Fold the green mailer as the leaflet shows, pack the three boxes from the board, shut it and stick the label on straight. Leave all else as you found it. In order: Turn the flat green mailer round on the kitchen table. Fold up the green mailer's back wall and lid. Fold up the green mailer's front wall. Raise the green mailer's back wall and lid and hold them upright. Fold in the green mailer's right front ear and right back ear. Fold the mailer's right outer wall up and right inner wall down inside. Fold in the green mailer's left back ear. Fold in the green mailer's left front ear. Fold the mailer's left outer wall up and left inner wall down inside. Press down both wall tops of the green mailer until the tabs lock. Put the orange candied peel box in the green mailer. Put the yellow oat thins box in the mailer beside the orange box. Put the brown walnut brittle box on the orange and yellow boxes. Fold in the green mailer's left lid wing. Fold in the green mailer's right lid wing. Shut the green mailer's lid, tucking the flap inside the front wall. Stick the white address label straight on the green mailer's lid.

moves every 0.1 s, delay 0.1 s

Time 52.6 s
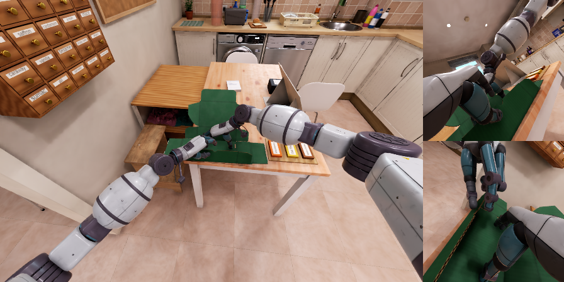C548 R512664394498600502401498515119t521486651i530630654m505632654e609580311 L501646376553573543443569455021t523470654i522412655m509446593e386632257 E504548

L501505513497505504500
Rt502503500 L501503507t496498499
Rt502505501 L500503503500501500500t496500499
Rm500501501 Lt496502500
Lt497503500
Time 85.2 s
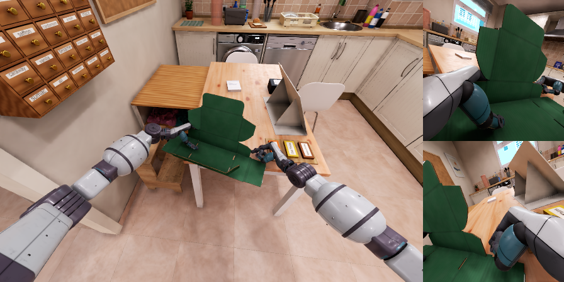C548 R558663381425556535532485594000t530553601i526560654m509554593e638621235 L484661400576560476454525415072t523488653i530396655m506396654e393617289 E504548

R496502502
Rt500501499
hold
Li500501500
Lm499500500
R497501496
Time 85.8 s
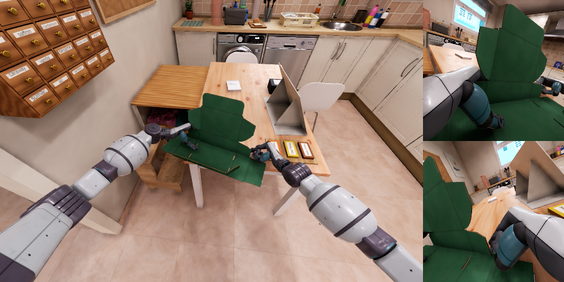C548 R556664381425556535533485593000t530554600i526560654m509554593e637622235 L484661400577560476454525415073t523489653i530396655m506396654e393617289 E504548

R492501488
R488500483e495509483
R485500482e493510482
R483500484
R481501487i500499500
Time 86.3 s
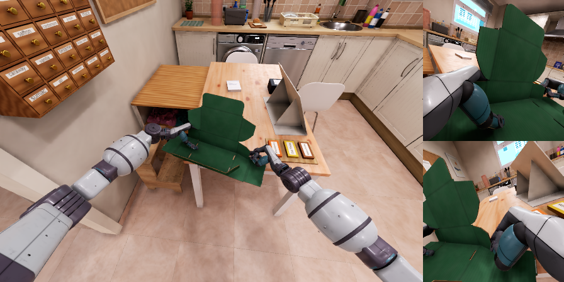C548 R551663373425556535533485593000t530554600i526561654m509554593e633627227 L484661400576560476454525415072t523488653i530396655m505396654e393617289 E504548

R480501490
R477500492
R483501496i500498499
R491501499
Ri501497499
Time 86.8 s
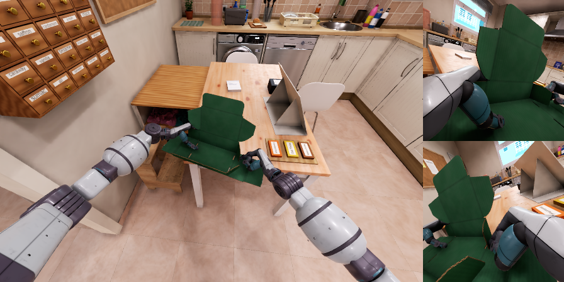C548 R542663368425556535533485593000t530554600i526560654m509554593e626633223 L484661400577560476454525415072t523488653i530396655m505396654e393617289 E504548

hold
hold
R492500503499504500500i500497499e482514495
R480498505498512501500e451533487 Lt482505497i499500500
R475496508498517501500i500499500
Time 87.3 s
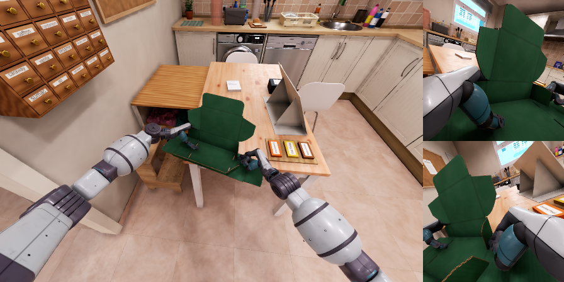C548 R537662369427556540540487591000t530554600i526557653m509554593e617639220 L484661400576560476454525415073t523489653i530396655m505396654e392617289 E504548

R478494510498518501500i500501500
R482496512498519502500i499502500
R484497514498519502500t500501500e414526494 Lt483504498i501500500m501500500
R485498516497519501500i499502501e428516502 Lt483503498
R487498518498518501500t500502499e441509509 Lt483502498
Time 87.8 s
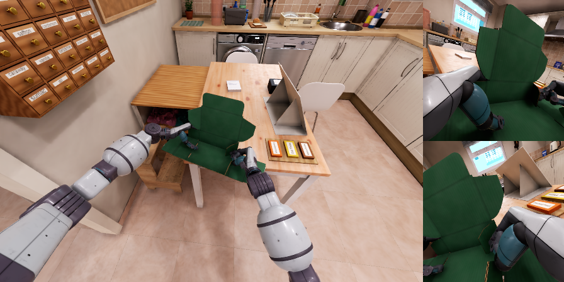C548 R529659376442556559567493573000t530554600i526559653m509554593e576655216 L484661400576560476454525415073t523489653i530396655m506396654e393617289 E504548

R490499516499514501500e458505510
R494501511499509500500e477503509
R497501507 Lt483502499m499500500
hold
hold
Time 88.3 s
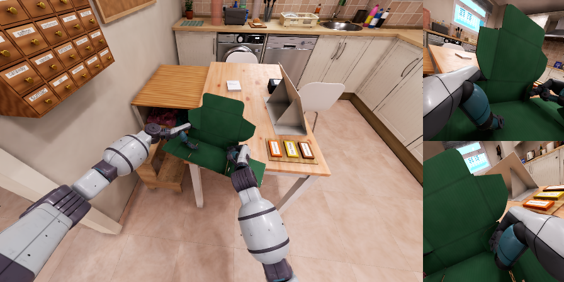C548 R526658381450556566577494563000t530555600i526560654m509554593e565656220 L484661400576560476454525415073t523489653i530396655m506396654e392617289 E504548

Lt483502498
R500501497500499500500i500499500e512499498 Lt483502498
R501501490500497500500e525497494
R507501482500493500500
R514500475500489500500 Lm500500501
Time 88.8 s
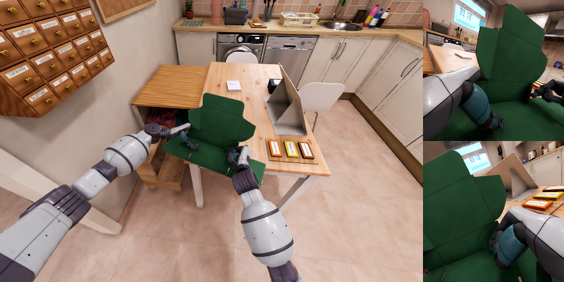C548 R527658376447556564574493567000t530555600i526559654m509554593e574655217 L484661400576560476454525415073t523488653i530396655m505396654e393617289 E504548

R524500472500486500500
R532499474500485500500 Li500501500
R533498476501484499500e588465489
R528497476503483498500e584459492
R518499476505483496500e571459493 Lm501500499
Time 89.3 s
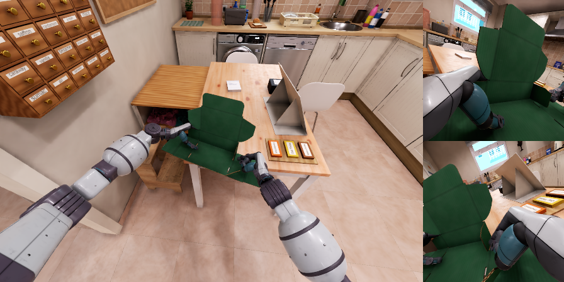C548 R541657361433556549553490584000t530555599i526560654m509554593e615641209 L484661400576560476454525415072t523488653i530396655m505395655e392617289 E504548

R508501475506484495500e556462494
R498503477506485495500e541470497
R490505480507486494500
R484505491507488494500
R481502507506490495500 Lm499500500
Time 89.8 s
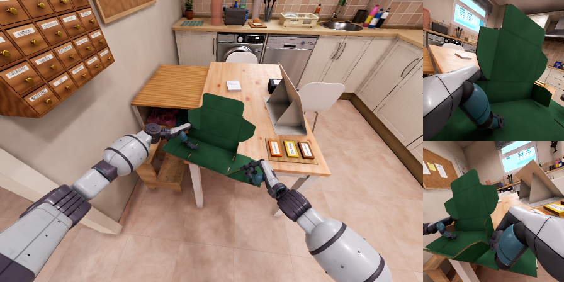C548 R540658350428558539528474592000t530555599i526560654m509554593e633628209 L484661400576560476454525415072t523488653i530396655m506395654e392617289 E504548

R479502517506491495500
R476502521506490494500i500498499
R473501518506489493500
R471501513506488492500t500499500 Lt484501498
R470502506504488492500
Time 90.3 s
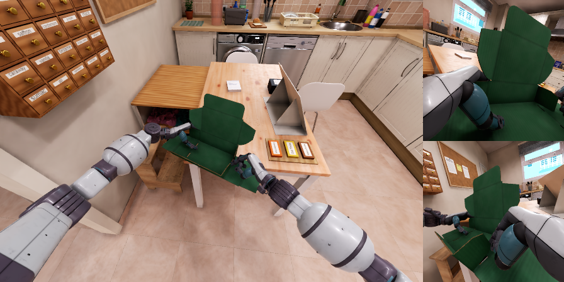C548 R527658357429563532507460592000t530555599i525563654m509554593e635625228 L484661400576560475453524415074t523490653i530396655m505395654e392616289 E504548

R471504500503489493500 Lt484500499
R475505496502491495500 Lt484499499
R481506494501494498500
R489505495500496499500 Lt483498498i499500500
R495502499i501493498
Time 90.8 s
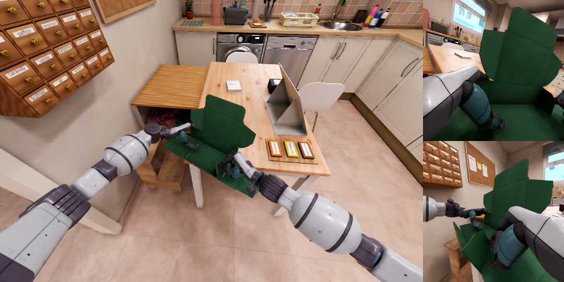C548 R516659355430567525491457590000t530554600i525563654m509554593e636622238 L484661400576560475453524415074t524490654i530396654m505395654e392616289 E504548

Ri502491497 Lt483498498
Ri502490496 Lt483497498
Ri501492497
Ri501492497
R500502500499500500500i501495498
Ri501494497 Lt483496498
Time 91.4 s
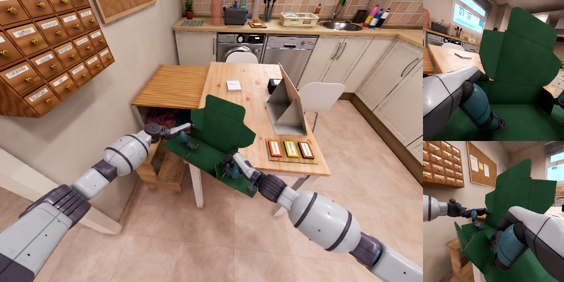C548 R515659355430567525491457590000t530554600i526561654m509554593e637621239 L484661400576560475453524415074t524490653i529395654m505395654e392616289 E504548

Lt483496499i500501501
Ri501491496 Lt483495499
Ri502490496
R501502501i502489496 Li500502500
R512500504500503500500i502487495
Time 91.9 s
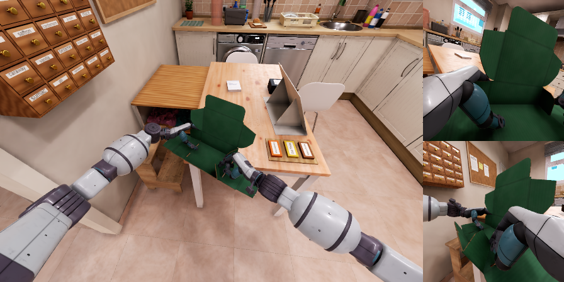C548 R515659355430567525491457590000t530554600i526562654m509554593e637621239 L484661400576560475453524415074t524490654i530395655m505395654e392616289 E504548

R527496508500506500500i502486495 Lt483495498i500502500
R538496502501506500500i501492497
R542496493503505500500i502491496
R540498487504504500500t500501500i499503501 Li500502499
R536499486504504500500i499507503 Lt483494497
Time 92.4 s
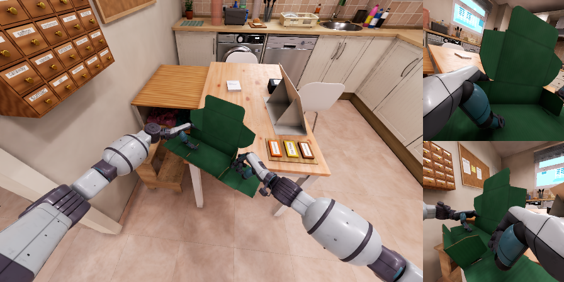C548 R534656354432566534499453588000t530554600i528551650m509554593e642619225 L484661400576560475453524415073t524489654i530396655m505395654e392616289 E504548

R525500491
R513501496502501501500i499504502
Ri499502501 Li499500500
R501502502 L500510501503500499500
hold
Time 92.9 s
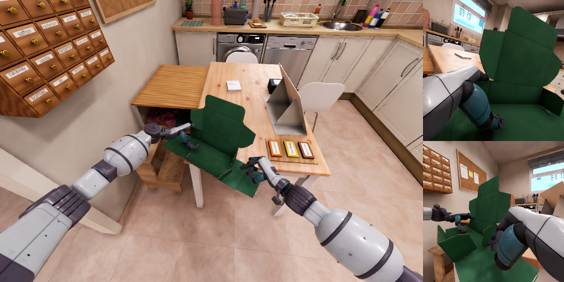C548 R541656351433564538501450587000t530555600i526560654m509554593e643619217 L484661400576560476453525415072t523488653i530397654m505395654e392617289 E504548

Lt483495499i500500501
Ri500499500
Lt483496499
L501510501
R499501500
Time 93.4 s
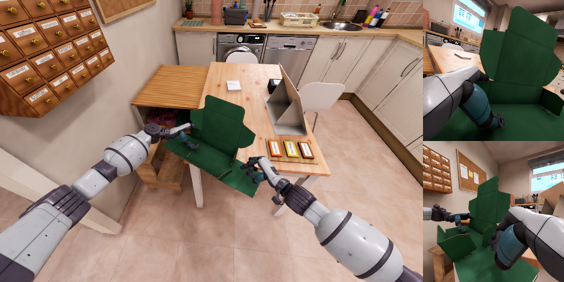C548 R541656351433564538501450587000t530555600i526560654m509554593e643619217 L484661400576560476453525415072t523488653i530395655m505395654e392617289 E504548

R491501488500504498500i500499500e490511482
R480500473502509496500e471527458
R473498464504512495500i500499500e453538442 Lt482496498
R472497463504512494500e441539437
R470499468504511493500e434536442
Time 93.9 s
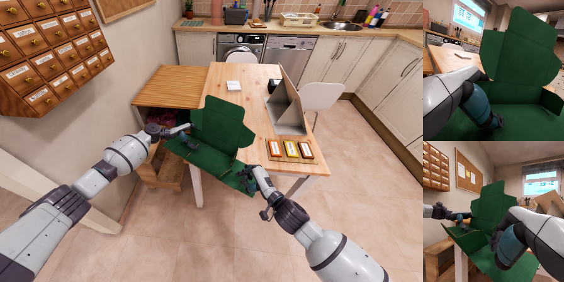C548 R532655337444566549510446584000t530555600i526560654m509554593e626632195 L484661400576560475453525415072t523488654i530396655m505395654e392616289 E504548

R466500475505510491500e429531451
R462501484505509489500e427528464 Lt483497498i500501499
R460501493505509488500e426525476
R462502504504508489500 Lt483497498
R466503513503508490500 Lt483498498
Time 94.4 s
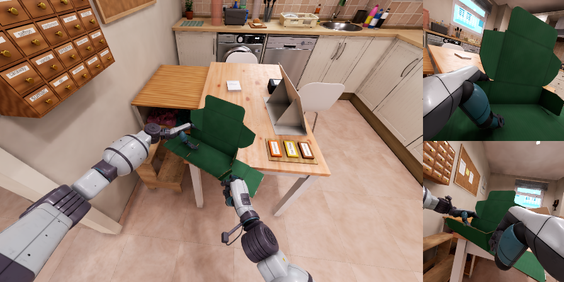C548 R513655330467570564512436576000t530555600i526559654m509554593e588647178 L484661400576560476453525415071t523488653i530396654m505395654e393617289 E504548

R474502519502507492500e449515509
R483500520501506495500e475511520
R495497519500504497500e497507523 Li500500501
R503495517500501499500e507504520
R507496514e510502515 Lt483498498
